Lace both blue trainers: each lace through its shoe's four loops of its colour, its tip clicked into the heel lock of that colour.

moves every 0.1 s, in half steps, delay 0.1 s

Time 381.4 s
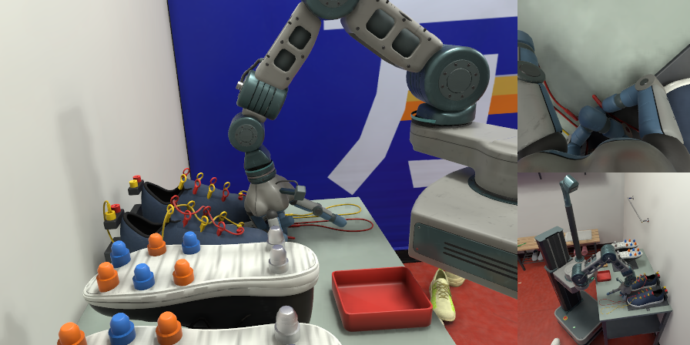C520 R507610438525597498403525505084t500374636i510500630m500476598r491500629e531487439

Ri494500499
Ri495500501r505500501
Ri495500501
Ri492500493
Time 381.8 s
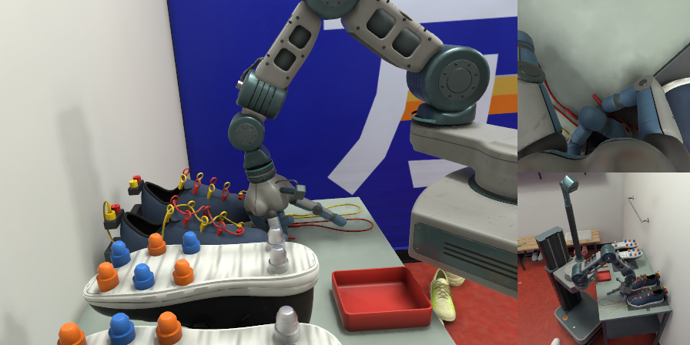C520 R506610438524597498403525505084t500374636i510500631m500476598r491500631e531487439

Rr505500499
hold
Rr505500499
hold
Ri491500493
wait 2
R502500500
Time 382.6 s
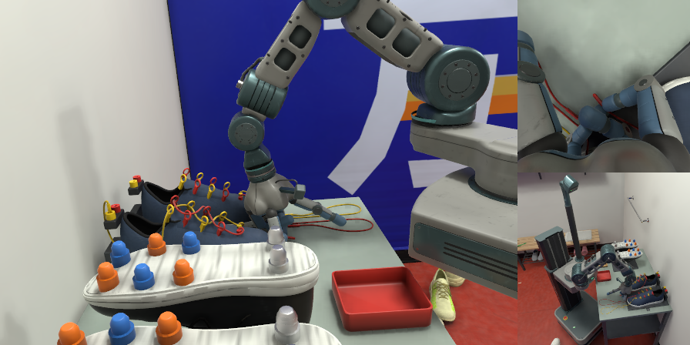C520 R506610438524597498403524505084t500374636i510500631m500476598r492500631e531487439

R502492500
R502480500
R502470500i492500494r506500496
R502472500r506500497
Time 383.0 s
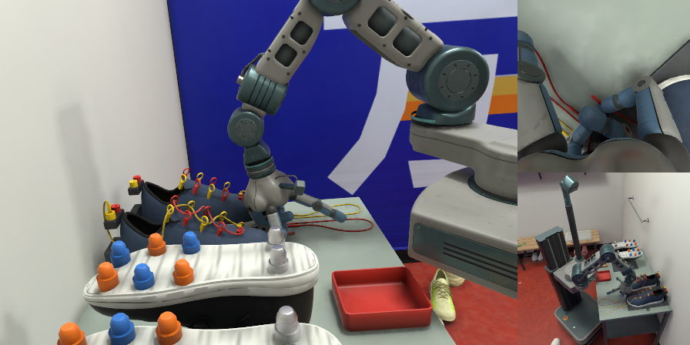C520 R507607438525597498403525505084t500374636i508500630m500476598r492500634e532486439

R502480500
R500490500r507500498
hold
Ri493500494
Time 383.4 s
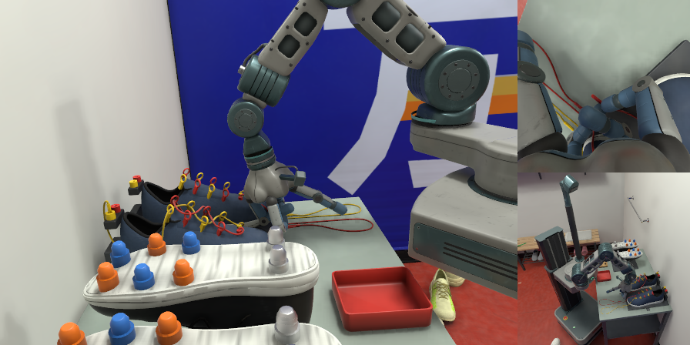C520 R507603438525597498403525505084t500374636i508500632m500476598r492500635e535483439

hold
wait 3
R500488500
R498474500500500502500
R494446499501496506500
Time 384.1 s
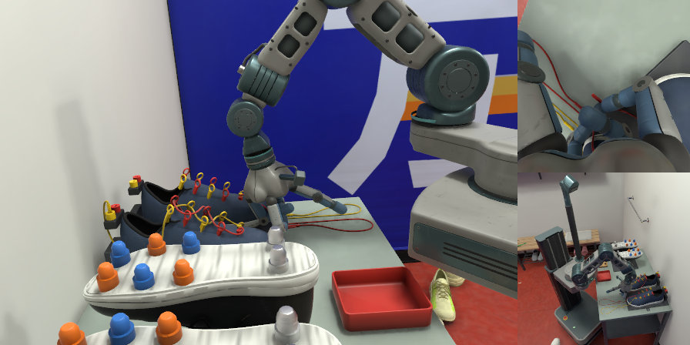C520 R507603438525597498403525505084t500374636i508500632m500476598r493500636e535483439

R488420498501494510500
R482400498500492516500
R474392499502490518500
R458398500501492522500
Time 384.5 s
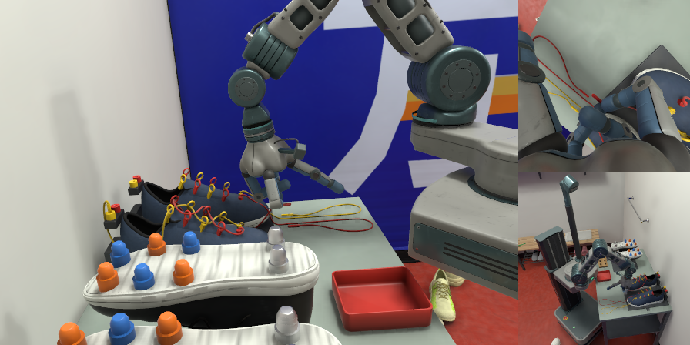C520 R504587438517599499401517502084t500374636i508500632m500476598r493500636e546474438

R436414498500492528500
R411436498500492534500
R394452496499492540500
R385462497496494542500
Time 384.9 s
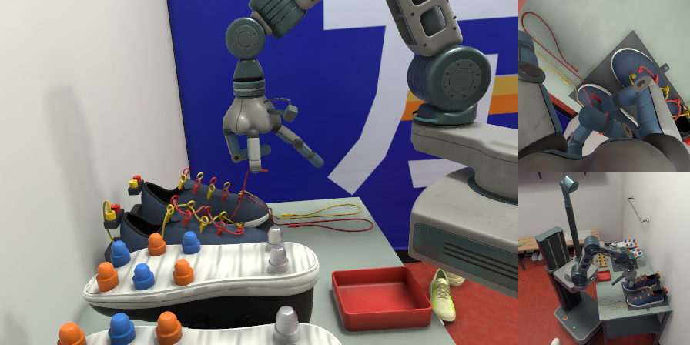C520 R490568437497600500400497495084t500374636i508500632m500476598r493500636e556468438

R383462497496494544500e489510507
R384464495496492544500e485514508
R386466493496490544500
R390476492498488542500
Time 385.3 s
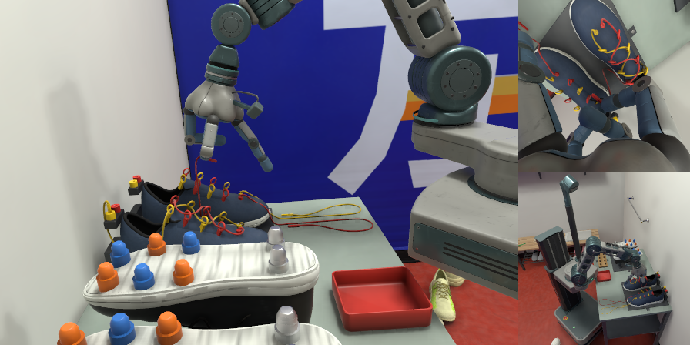C520 R465560436467594497406467491084t500374636i508500632m500476598r493500636e553470439

R397486488499484540500
R403494485497480538500
R407500486497478536500
R416506483496476534500
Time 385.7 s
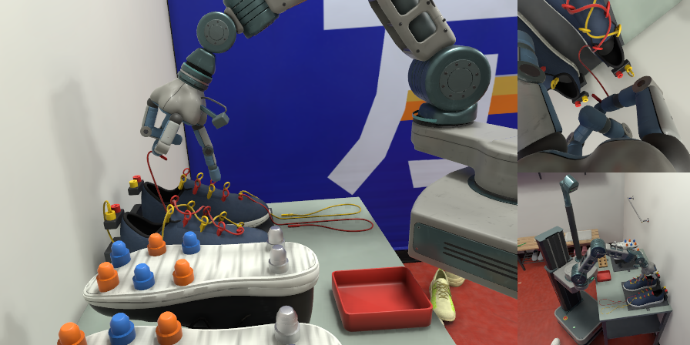C520 R442556433443581489421442482084t500374636i508500632m500476598r493500636e546474440

R428512476494472531500
R452524469492466527500
R470534464491460523500
R483538461489460521500
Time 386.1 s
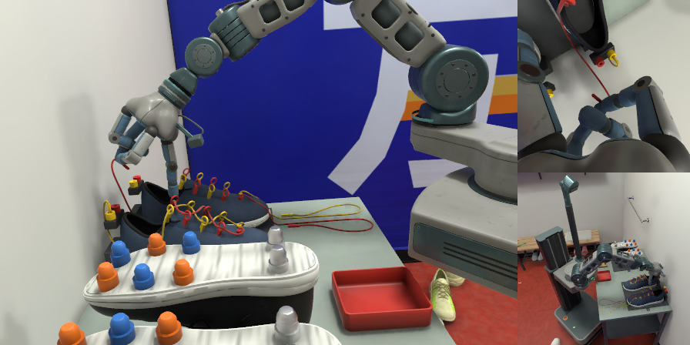C520 R427558427431567473440426470084t500374636i508500632m500476598r493500636e536482444

R489540464490464517500
R494536471492476511500
R495532477495486505500
R496520485
